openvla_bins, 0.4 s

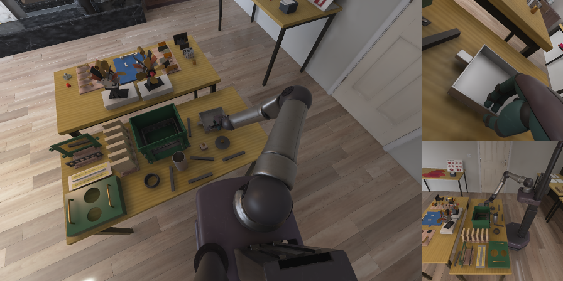R 41 -81 1114, 0 47 88, -33 -84 44, 7, tips 15 36 124, 24 57 125, 6 57 125, -10 40 66, -22 39 60. Base. Camera 979, 0 -47 -88

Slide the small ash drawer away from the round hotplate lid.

128 128 128 128 128 128 0 128 133 128 128 123 128 128 122 128 128 128 128 128 128 128 128 128 128
